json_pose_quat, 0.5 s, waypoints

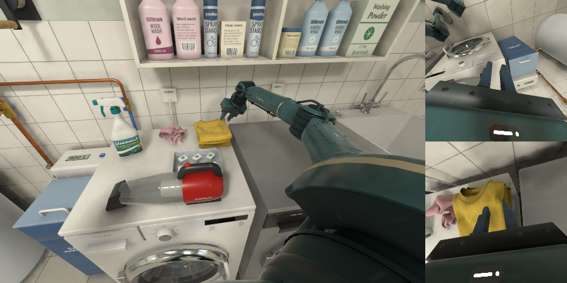R 632 -554 100, 53 -1 -85, -39 -89 -24, 29. L 380 191 269, 19 2 -98, 83 53 17, 18. Base. Head -38 36. Camera 98 -54 483, 64 -50 -59, -62 -79 0
{"right": {"position": [0.632, -0.554, 0.100], "rotation": [0.062, -0.933, 0.229, -0.271], "gripper": 0.029}, "left": {"position": [0.380, 0.191, 0.269], "rotation": [0.080, 0.480, 0.872, 0.056], "gripper": 0.018}, "base": [0.000, 0.000, 0.000], "head": [-0.663, 0.629]}

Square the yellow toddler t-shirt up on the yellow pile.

{"right": {"position": [0.662, -0.476, 0.116], "rotation": [-0.089, -0.923, 0.247, -0.283], "gripper": 0.034}, "left": {"position": [0.381, 0.191, 0.269]}, "head": [-0.662, 0.630]}
